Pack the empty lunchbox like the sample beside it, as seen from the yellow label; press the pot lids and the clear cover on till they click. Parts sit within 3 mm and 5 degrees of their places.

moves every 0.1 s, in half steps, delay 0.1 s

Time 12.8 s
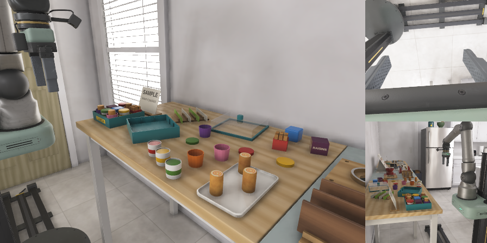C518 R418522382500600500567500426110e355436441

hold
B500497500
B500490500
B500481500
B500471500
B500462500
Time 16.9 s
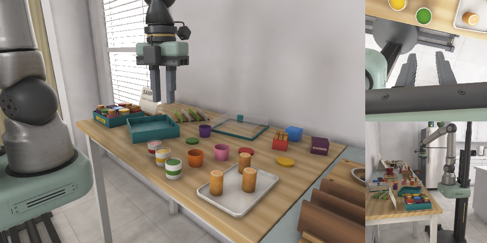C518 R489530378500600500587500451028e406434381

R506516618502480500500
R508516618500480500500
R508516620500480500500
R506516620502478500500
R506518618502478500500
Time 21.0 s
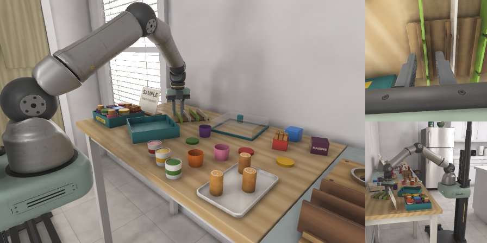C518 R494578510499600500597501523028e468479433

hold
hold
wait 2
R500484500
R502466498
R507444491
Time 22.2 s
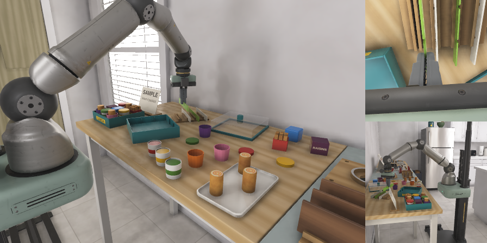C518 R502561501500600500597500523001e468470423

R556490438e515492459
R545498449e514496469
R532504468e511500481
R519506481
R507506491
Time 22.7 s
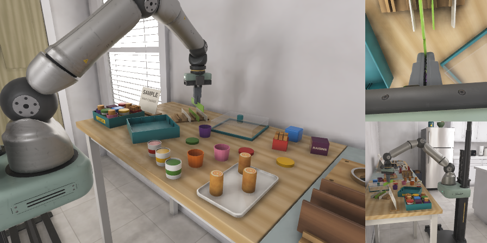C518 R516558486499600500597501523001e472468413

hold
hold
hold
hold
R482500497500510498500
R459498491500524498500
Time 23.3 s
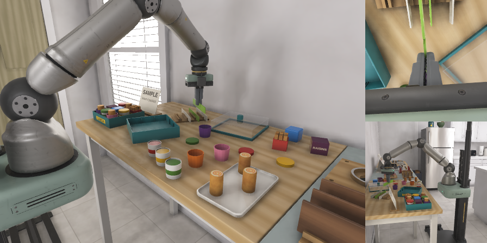C518 R517559484500600500598500522001e473468413

R435494486502544500500
R419494483502560500500
R417492482502566500500
R421492483502570500500
R425494483502570500500
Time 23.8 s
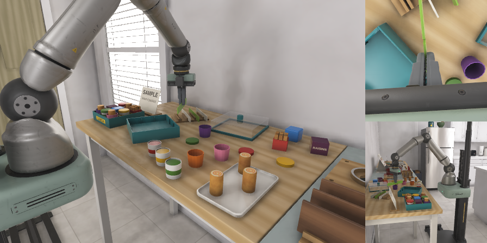C518 R497558480502600502596499472001e460456411

R425492483502570500500
R423492483502572500500
R421492483502570500500
R421494483500564500500
R427496483500554500500
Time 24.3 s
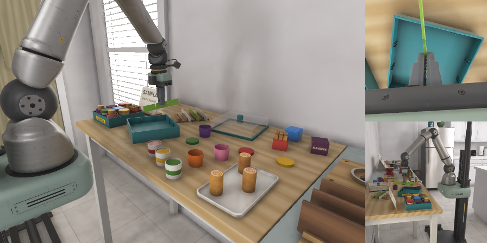C518 R475556475504600502557500418001e442445409

R445500488502538500500
R465502492502522500500
R484504497500510500500
R496502500
hold
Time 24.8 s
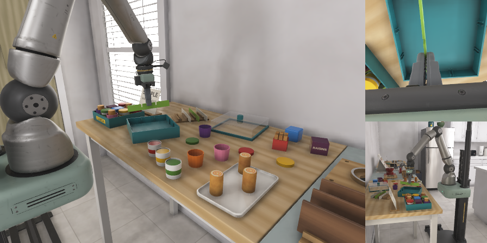C518 R464556473505600502534500406001e432441407

hold
R500516502
R502532504
R502544506
R500546504500502502500
R500536500
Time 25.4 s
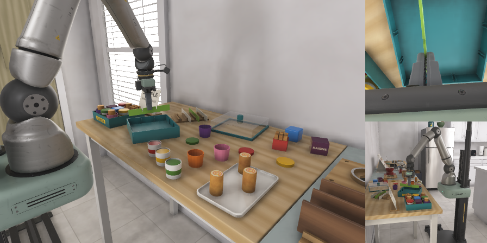C518 R465562474505600502534500406001e435443410

R500522500500500500500
R500512500
R498508500
R496504498e506502498
R494502496
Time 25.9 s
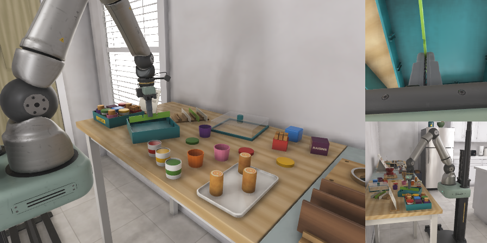C518 R465569474504600502533500406001e438446414

R498504498498500504500
R498504500496500506500
R498504500498500506500
R500504500500500504500
hold
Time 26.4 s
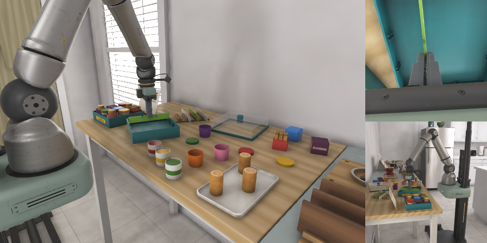C518 R464569474501600501533500406001e440447414

hold
hold
hold
R500504500
R500508500
R500510500
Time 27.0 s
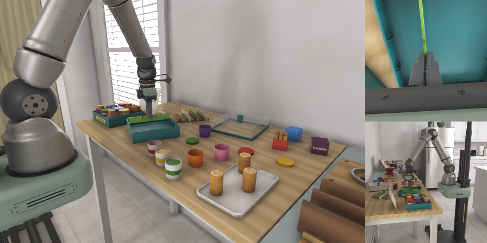C518 R464570474500600501533500406001e441447414

R500510500
R502510500
R502510500
R500512500
R498512500
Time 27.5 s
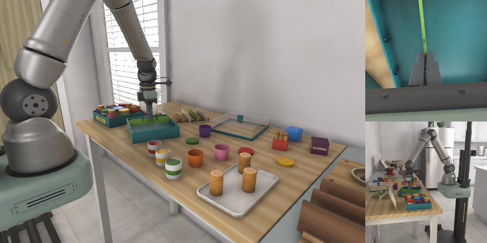C518 R465573474500600500533500406001e442448416

R500510502
R500510500
R500510500
hold
hold
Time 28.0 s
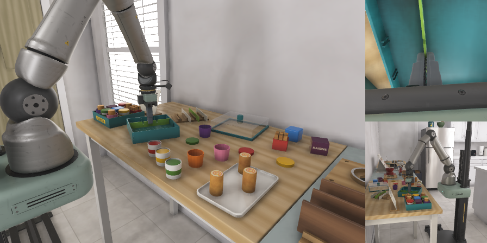C518 R464576474500600500533500406001e443449417

R500500500500500500513
hold
hold
hold
hold
R500484500
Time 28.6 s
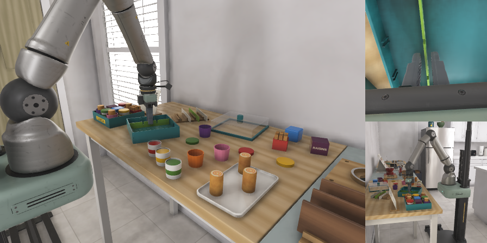C518 R464576474500600500533500406014e443450417

R502466502500498500500
R519448517500484500500
R541440539500464500500
R562450556498448500500
R573468567498436500513
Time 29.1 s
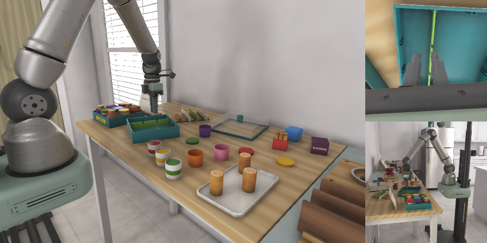C518 R471564480500600500551500414014e443448414

R577480571500432500500
R575486567500430500500
R571490565500430500500
R573496565502430500500
R575498569502430500500
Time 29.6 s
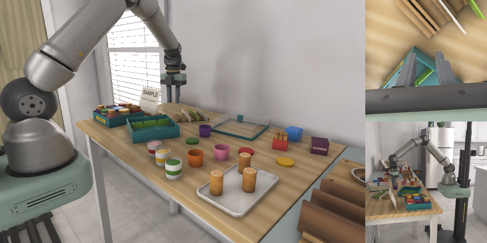C518 R491559499499600499593500463027e458461422

R577500571500432498500
R571506567500442498500
R560510558502454500500
R545514541502468500500
R526516524502482498500
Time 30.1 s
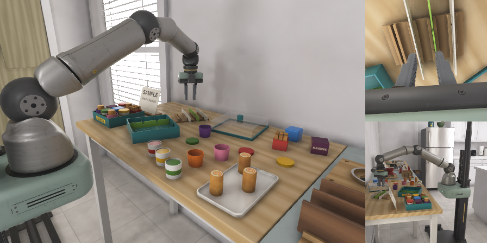C518 R510561516499600499598501517027e470484436

R511510511502492498500
hold
hold
hold
hold
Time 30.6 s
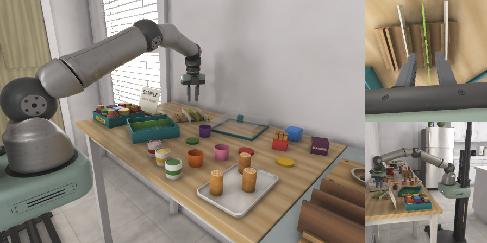C518 R512563518500600500597500523027e471490439

R504512494
R505528488e513504489
R505544484e515506489
R503552486e515510491
R501546492
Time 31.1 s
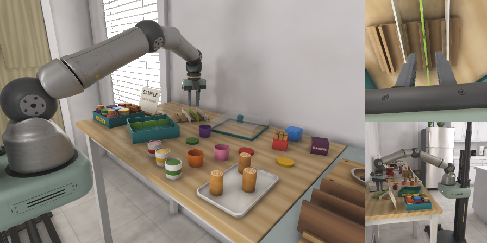C518 R513570515500600500597500523027e473491437

R500536496
R500526498
R500520500
R500512500
hold
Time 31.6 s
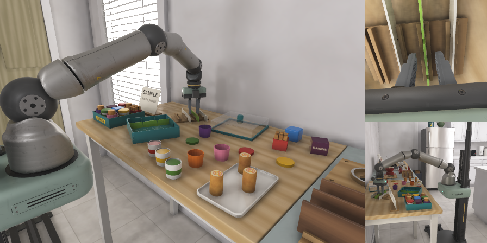C518 R513578515500600500597500523027e475493437

hold
hold
R500500500500498500472
hold
hold
hold
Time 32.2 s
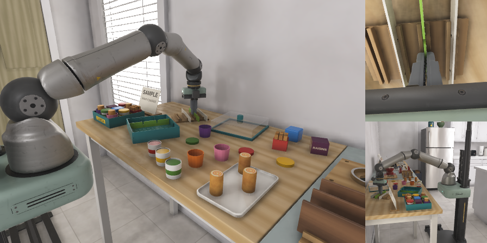C518 R513578515500600500597500524002e475494437

hold
hold
R500478500
R498454496500504500500
R487430481500518500500
R471420464500534500500
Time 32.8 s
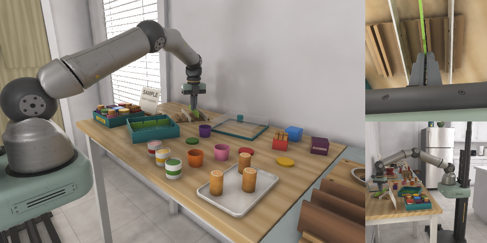C518 R512572514500600500598500521001e474491436

R450428439500550500500
R432448418502562500500
R430462411502570500500
R430472411500574500500
R430482413500574500500
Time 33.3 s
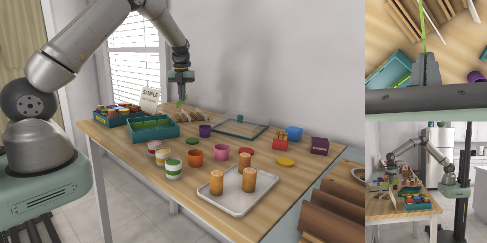C518 R497556494502600502594499465001e463463420

R428486413502572500500
R428490409502570500500
R428496409502568500500
R434502418500558500500
R445508432500544502500
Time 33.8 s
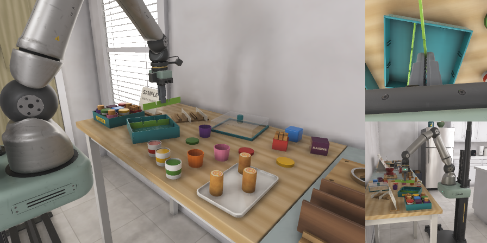C518 R477553469504600502551500414001e440443405

R463514452500528502500
R478516473500516500500
R491510491
hold
hold
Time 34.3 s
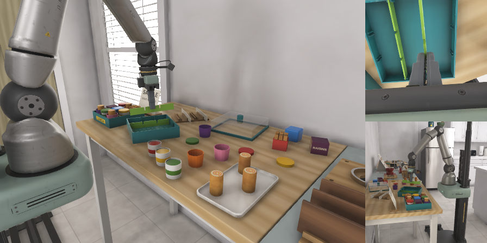C518 R470556460504600502533500406001e431439399

hold
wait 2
R500518500
R500534500
R500544500e529512516
R500546500
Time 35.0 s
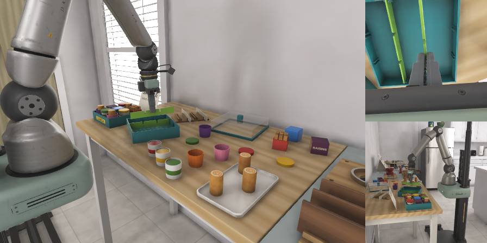C518 R470561460504600502534500406001e434440401

R502536500
R500522500
R498512498
R498508498
R496504498
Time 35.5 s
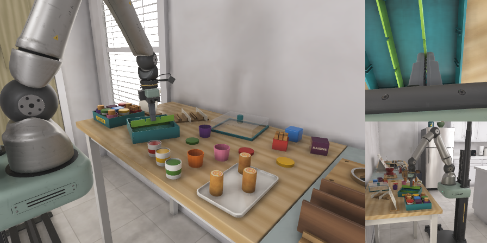C518 R470568460504600502534500406001e439443405

R494502498
R496502500498500504500
R498506500497500508500
hold
R500502500
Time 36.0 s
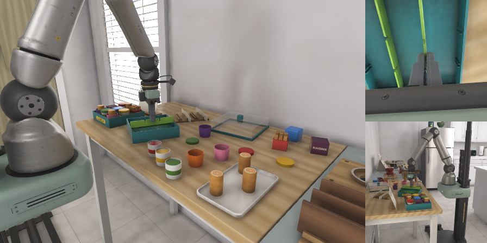C518 R469570460501600500534500406001e440443405

R500502498500500502500
hold
hold
hold
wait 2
R500502500498502500500
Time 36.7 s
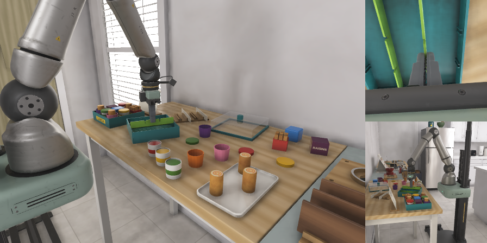C518 R469570459500600500534500406001e441444405

R500506502
R500508502500500500500
R500510500
R500512500
R500512500
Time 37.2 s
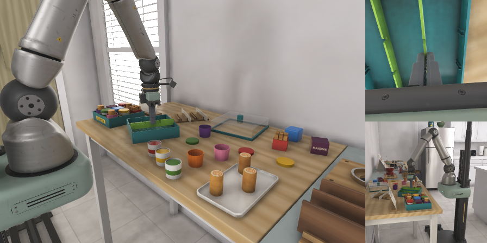C518 R469572459500600500533500406001e442445407

R500510500
R500510500
R500510502
R500510500
R502510500
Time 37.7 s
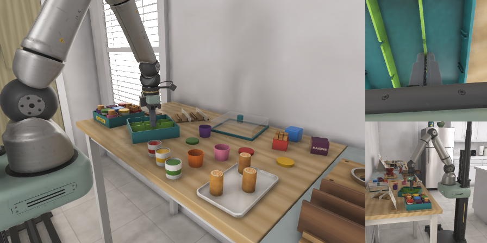C518 R469575460500600500533500406001e444446408

R502508500
hold
hold
R500500500500500500513
hold
hold
